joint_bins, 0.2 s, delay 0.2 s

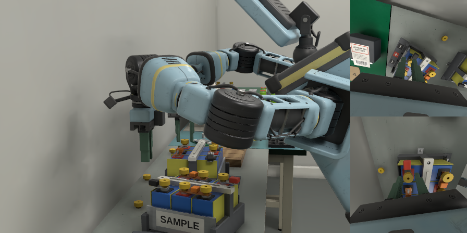R joints 139 16 -104 89 -73 81 137, 524 -37 143, 0 0 -100, -92 -38 0, 33. L joints 138 73 -89 109 99 -103 48, 456 404 203, 0 0 -100, 18 -98 0, 16. Torso joints 331. Base. Camera -34 1432 511, 37 -91 -18, -93 -37 -2

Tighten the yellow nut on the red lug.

123 129 135 129 122 133 49 76 128 128 128 128 128 128 128 37 128 128 128 128
